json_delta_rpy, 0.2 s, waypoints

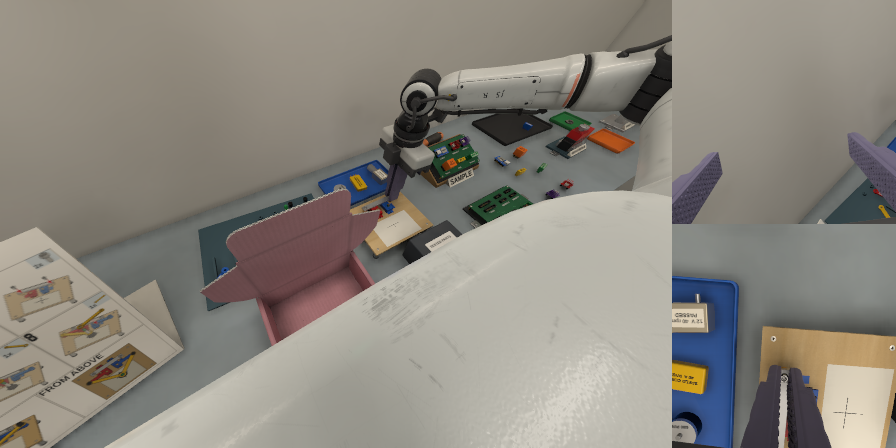R 421 -382 64, 0 0 -100, -100 9 0, 8. L 406 296 513, 77 -58 -28, -63 -77 -13, 128. Base. Head -30 54. Camera 132 -37 510, 50 -30 -81, -51 -86 0

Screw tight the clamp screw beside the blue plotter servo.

{"right": {"position": {"x": 0.0, "y": 0.0, "z": -0.5}, "rotation": {"roll": 0.0, "pitch": 0.0, "yaw": -0.3}, "grip": 0.00}, "left": {"position": {"x": 0.4, "y": -0.1, "z": -0.1}}, "base": {"forward": -0.2, "left": 0.0, "turn_left": 0.0}}
